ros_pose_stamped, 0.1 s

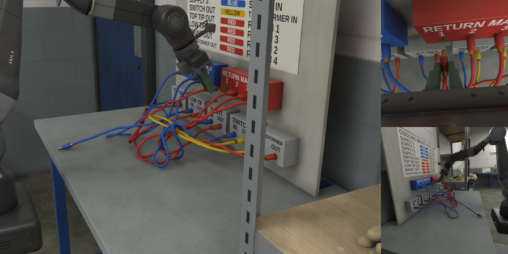R 666 -69 214, 54 0 -84, -1 -100 -1, 13. Base. Camera 60 -1128 498, 44 84 -31, 89 -46 1
pose: {position: {x: 0.6665, y: -0.0690, z: 0.2139}, orientation: {x: -0.960, y: 0.004, z: -0.281, w: 0.003}}
gripper: {position: 0.0134}
base: {forward: 0.0000, left: 0.0000, turn_left: 0.000}

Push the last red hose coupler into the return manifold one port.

pose: {position: {x: 0.6665, y: -0.0692, z: 0.2139}, orientation: {x: -0.960, y: 0.004, z: -0.281, w: 0.002}}
gripper: {position: 0.0003}
base: {forward: 0.0001, left: 0.0000, turn_left: 0.000}
